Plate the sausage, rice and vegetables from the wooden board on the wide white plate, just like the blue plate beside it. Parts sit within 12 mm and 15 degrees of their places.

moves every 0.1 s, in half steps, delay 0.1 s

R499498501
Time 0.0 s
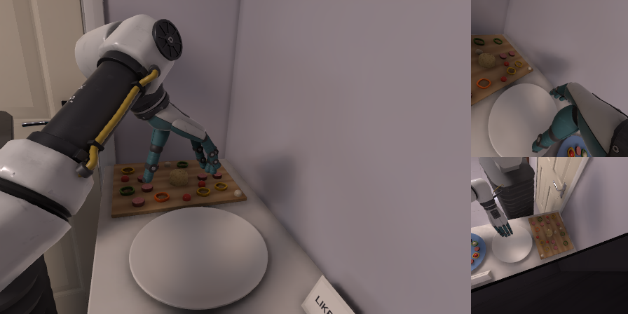C523 R482555357500600500579500562096t515488623i521606624m504606625r487607622l472604602e453542272

Rm500498500
Ri498500500m500481499r500489501l500498501
Ri496500500m500456485r500458494l502476507
Ri495500500m502446462r502437467l506446496
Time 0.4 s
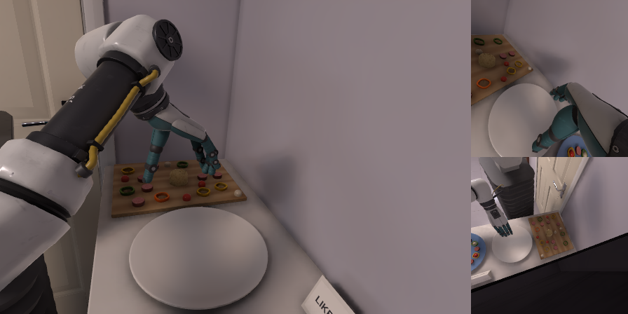C523 R482555357500600500579500562096t515488623i520606624m504592625r487598623l472602604e453541271

Rm502461457r503452448l507440467
R498496504i498500500m502484471l505464455
Rl501491467
Rm500499494l500501485
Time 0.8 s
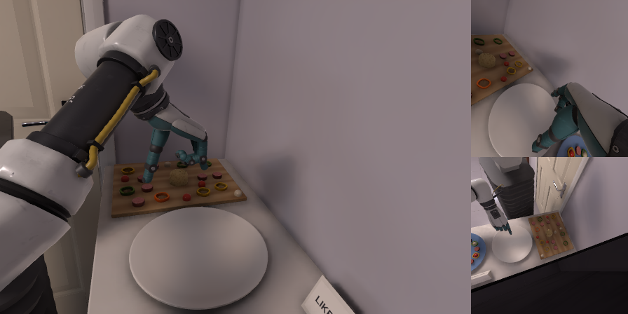C523 R482555357500600500579500562071t515488623i515605624m506544580r490540572l479537569e453541271

Rm500500495r500500498l500501496
R497498503r500500496l500501497
R496498504501500501500r500501497
R491498508504502504500r500500498
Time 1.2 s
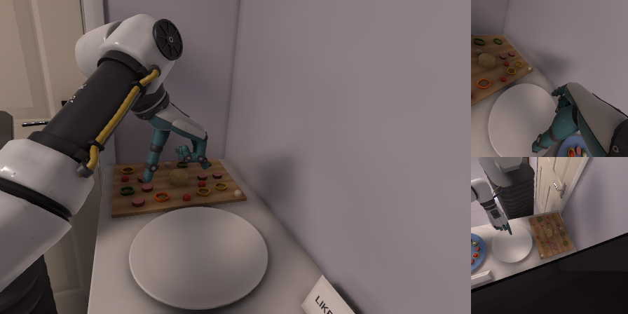C523 R482555357500600500579500562072t515488623i515606624m506543574r490540568l478539560e453542272

R489500512508504509500r500500499
R483500517512504511500
R479500521515506514500
R474498525519508518500
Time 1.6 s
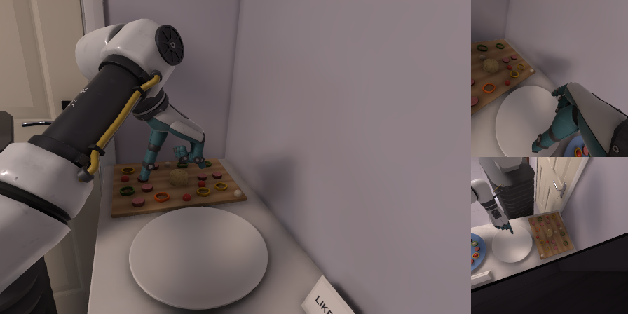C523 R480556360494600506580501560072t515488623i515606624m506543574r490540566l478539559e452542272

R471496531521508524500
R470494532525510528500
R465492536528512531500
R461490537530516537500
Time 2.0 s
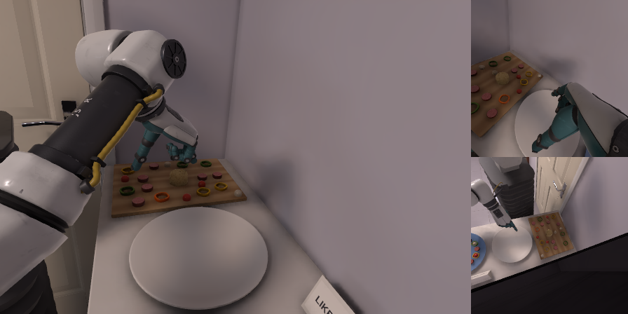C523 R474555366479596521583505556072t515488623i515606624m506543574r490540566l478539559e451544272

R458486540532518541500
R458480540534520547500
R461474540535522552500
R461468540536524559500
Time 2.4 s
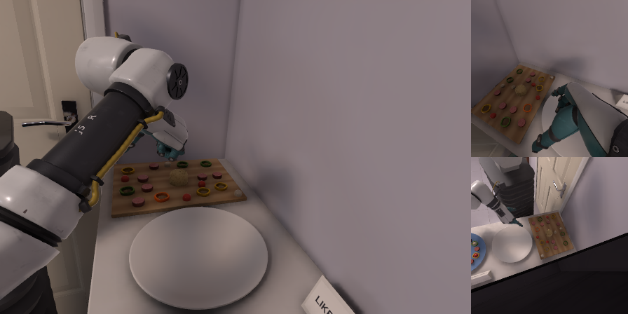C523 R465552374458579544586518548072t515488623i515606624m506543574r490540566l478539559e448546272

R465460539536526564500
R470454538538528570500
R478450536538530576500
R487446530538530581500
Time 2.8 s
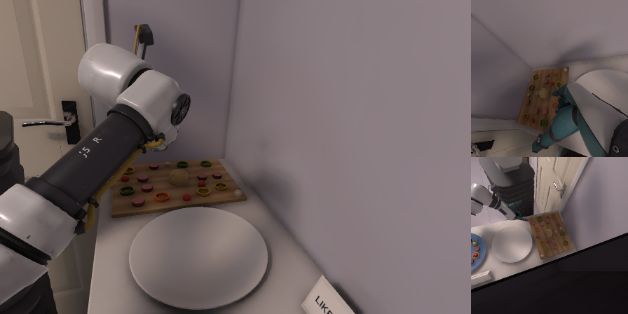C523 R459543382442543569580544540072t515488623i515606624m506543574r490540566l478539559e445549272

R494440527538532587500
R503436519536532588500
R512436513536532591500
R525438507537532596500
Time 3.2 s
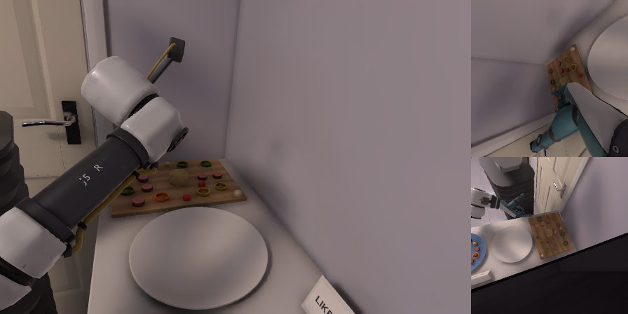C523 R459530386448491585554574541072t515488623i515606624m506543574r490540566l478539559e440552272

R535442501537532601500
R549450491538530608500
R556458485538528608500
R558464478539528607500
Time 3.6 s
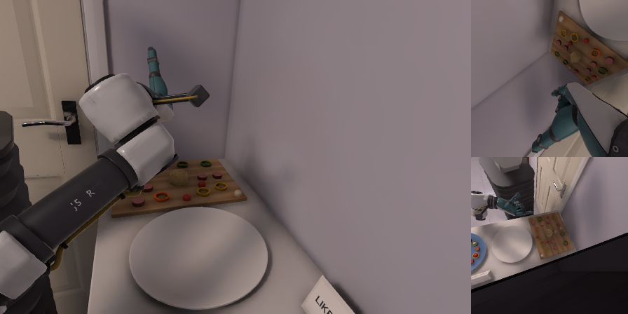C523 R468518385489447584508584554072t515488623i515606624m506543574r490540566l478539559e435554271

R557466473542526604500
R557470465546526606500
R560480460549524606500
R562492453552524609500
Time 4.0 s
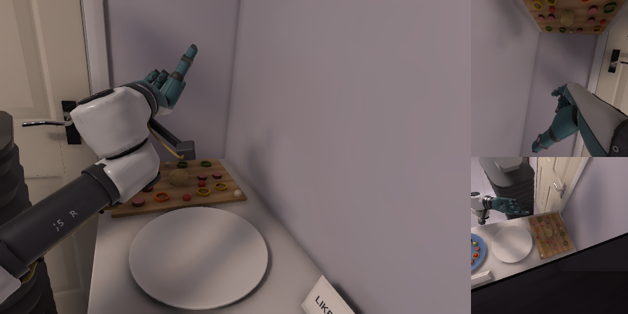C523 R482512378544437564468556577072t515488623i515606624m506543574r490540566l478539559e429556269

R562508450553522608500
R557522447556522605500
R553534445561522604500
R551526443564524596500
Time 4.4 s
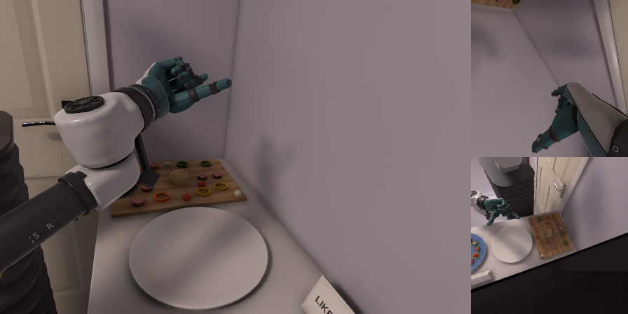C523 R495515367587468537460497592072t515488623i515606624m506543574r490540566l478539559e423557267

R550514445564528587500e476516516
R551510446561530577500e490514519
R551518449554532572500
R546530456547530568500
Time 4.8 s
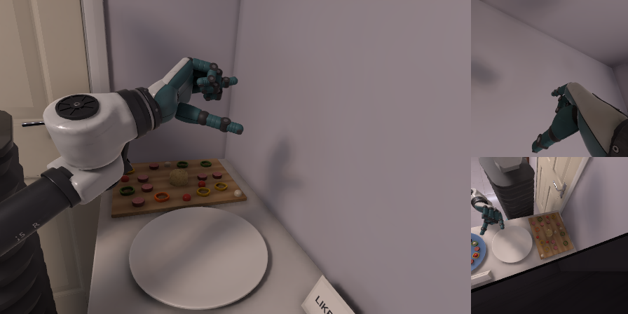C523 R506521354598511516493446584072t515488623i515606624m506543574r490540566l478539559e418559268

R536540462543528566500
R526548469540526563500
R514552474537524563500
R504556480533522561500
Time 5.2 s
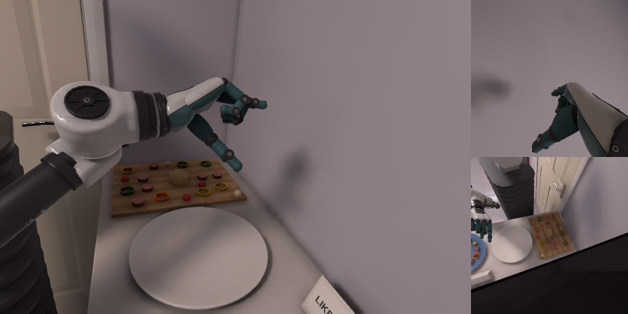C523 R512532346586550509534430563072t515488623i515606624m506543574r490540566l478539559e418562273

R495558488528520561500
R486558494524518559500
R480556499521516556500
R479552497514514552500
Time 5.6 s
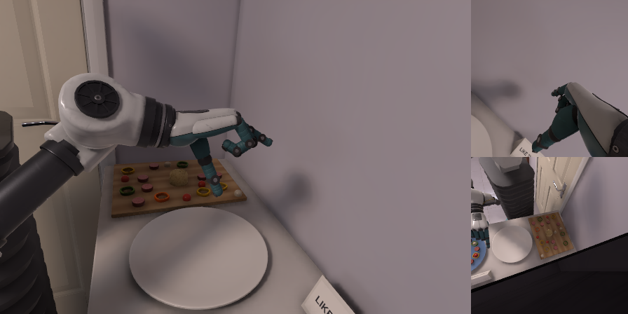C523 R510544344562578511567440544072t515488623i515606624m506543574r490540566l478539559e420563276

R483546493506512546500
R485540492498510540500
R484536491494510538500
R481530493494508535500
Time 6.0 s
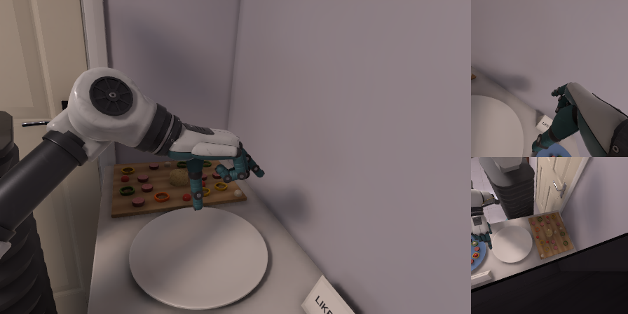C523 R506554342537592511585462536072t515488623i515606624m506543574r490540566l478539559e423562277

R479526492494506532500
R481522493494506529500
R481518493493504525500
R481514493493504522500
